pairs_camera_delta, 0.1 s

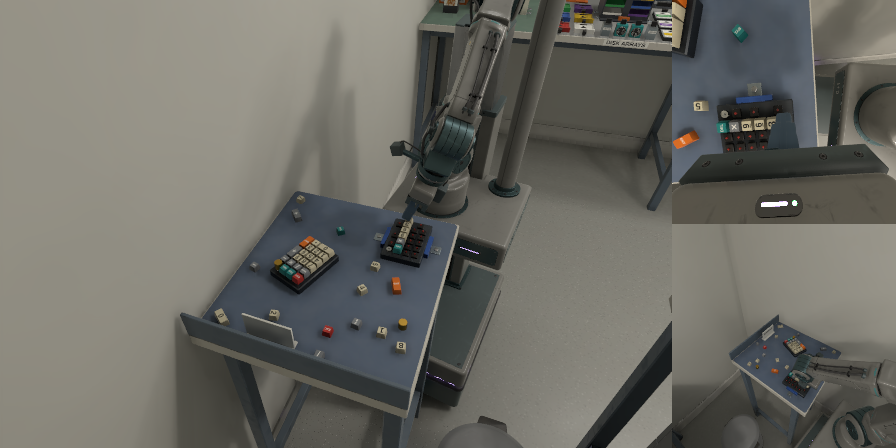R 164 -23 1018, -26 63 73, 37 -64 68, 0. Base. Camera 1563, -4 -75 -66

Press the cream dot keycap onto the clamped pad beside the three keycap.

position x=-1 y=-11 z=-10 rotation rx=-0.3 ry=+0.1 rz=-0.2 | base forward=+0 left=+0 turn_left=+0.0
